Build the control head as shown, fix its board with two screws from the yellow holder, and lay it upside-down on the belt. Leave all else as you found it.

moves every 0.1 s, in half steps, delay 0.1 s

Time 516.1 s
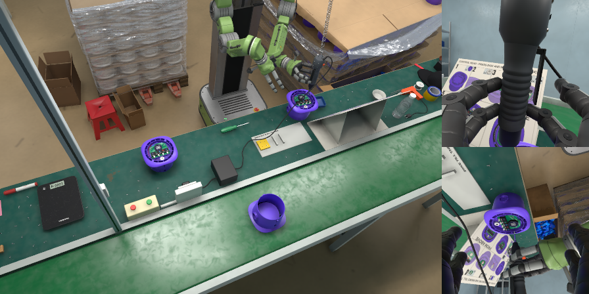C556 R590781546559580508485501599126t518426647i518574647m482574647r482426647e533776599 L639784555570484430429492430064t518557649i518477647m482475645r482519646e614772670

Li500486500
Li500485500
Li500488499
Li500497500
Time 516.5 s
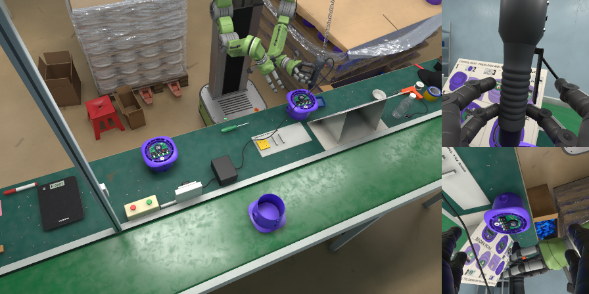C556 R590781546559580508484501599126t518426647i518574647m482574647r482426647e533776599 L639784555570484430429492430077t518557649i518464647m482475645r482519646e614772670

Li500502500
hold
hold
hold
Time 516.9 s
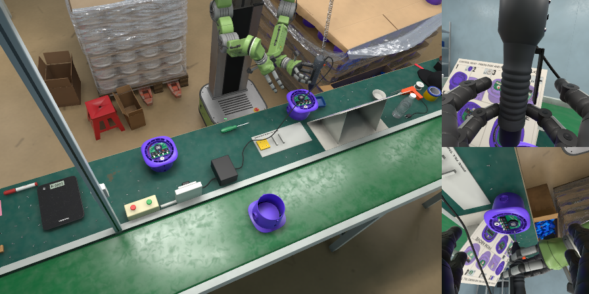C556 R590781546559580508484501599126t518426647i518574647m482574647r482426647e533776599 L639784555570484430429492430077t518557649i518464647m482475645r482519646e614772670

hold
hold
hold
Lt500468498i500513500
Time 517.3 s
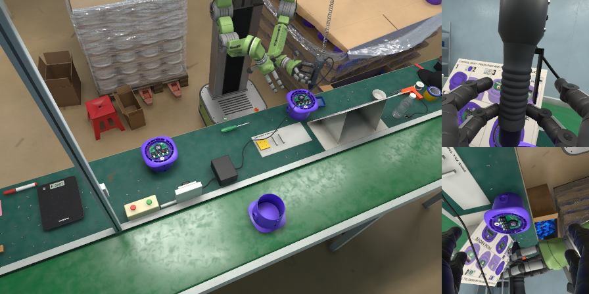C556 R590781546559580508484501599126t518426647i518574647m482574647r482426647e533776599 L639784555570484430429492430076t518557649i518464647m482475645r482519646e614772670

Lt500466500
Lt500469499i500513500
Lt500476498i500510500
Lt500475496i500512499
